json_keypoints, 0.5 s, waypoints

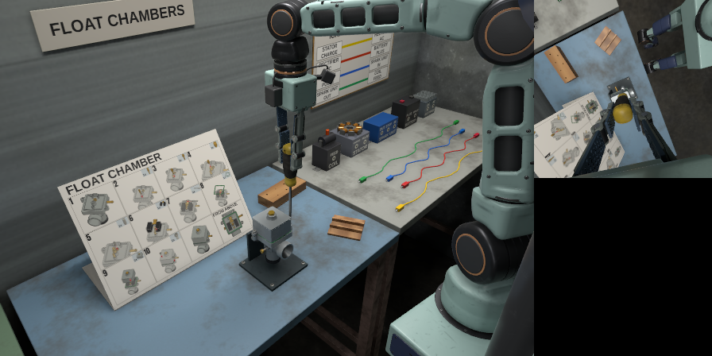R 420 153 304, 0 0 -100, -100 0 0, 31. Base. Camera -198 622 719, 71 -47 -52, -56 -82 -3
{"arm": {"points": [420.4, 152.3, 423.7, 445.5, 152.4, 303.7, 395.0, 152.6, 303.8]}, "base": [0.0, 0.0, 0.000]}

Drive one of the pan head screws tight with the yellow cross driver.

{"arm": {"points": [422.2, 151.9, 423.7, 429.9, 171.1, 303.6, 412.8, 133.3, 303.7]}}
